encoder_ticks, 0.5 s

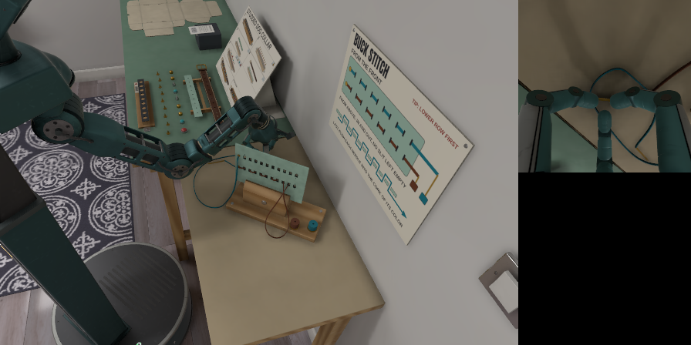R joints 33 41 89 14 -91 164, 547 -274 11, 0 0 -100, -98 21 0, 18, tips 0 -18 137, 15 8 136, -14 8 136. Torso joints 502. Base. Camera -194 -753 889, 56 37 -74, 59 -81 4
2426,2514,3058,2204,1008,3912,18,0,-18,137,15,8,136,-14,8,136,502,0,0,2048

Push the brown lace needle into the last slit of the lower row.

2476,2543,3029,2430,881,3626,16,0,-17,137,14,8,136,-14,8,137,502,0,0,2048
